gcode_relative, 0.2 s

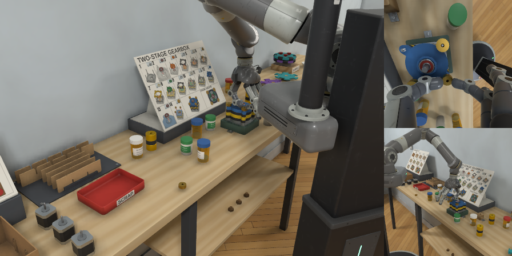R 498 21 109, -9 -4 -100, -92 -37 10, 17, tips 0 -22 158, 30 96 175, 0 18 160, -30 95 176. Base. Camera -662 644 647, 85 -29 -44, -32 -95 1

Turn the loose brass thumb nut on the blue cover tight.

G91 G1 X-0.8 Y0.7 Z-0.1 A-0.1 B-0.1 C-6.8 S1.9
